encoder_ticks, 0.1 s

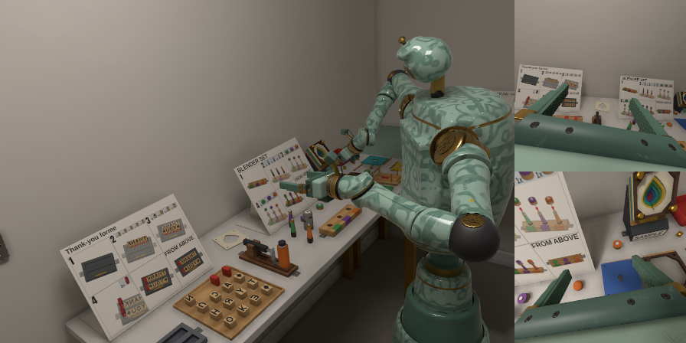R joints 16 104 -58 139 25 -72 -44, 333 -484 148, 61 -40 -69, -54 -84 2, 110. L joints 44 78 -46 138 17 -24 -111, 466 193 374, 79 -60 -7, -61 -79 -11, 110. Torso joints 411. Base. Camera 393 1269 837, 16 -92 -37, -98 -12 -12
2232,3226,1390,3628,2336,1234,1547,110,2550,2931,1521,3620,2237,1778,780,110,411,0,0,2048

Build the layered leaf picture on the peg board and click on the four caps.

2223,3208,1378,3614,2312,1233,1556,70,2551,2930,1520,3619,2238,1778,779,110,411,0,0,2048
